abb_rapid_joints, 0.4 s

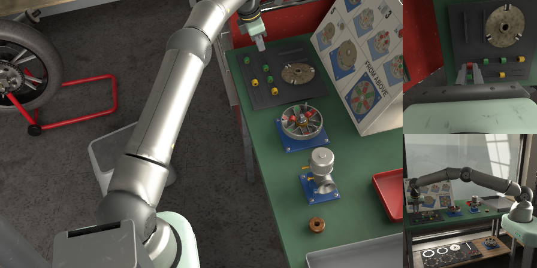R joints 30 67 1 41 -11 66 61, 665 -402 67, 1 -19 -98, -100 -5 0, 13. Torso joints 492. Base. Camera -432 -190 1042, 63 2 -78, -14 -98 -14
MoveAbsJ [30.3,67.5,1.0,41.2,-11.2,65.7,61.5], vmax, fine, tool0;
g_MoveTo 12.7;
Set_torso [492.3];
Set_base [0.0,0.0,0.0];

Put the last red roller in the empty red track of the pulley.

MoveAbsJ [39.3,53.3,8.7,64.3,-15.4,57.1,39.9], vmax, fine, tool0;
g_MoveTo 0.0;
Set_base [0.0,-0.1,0.0];
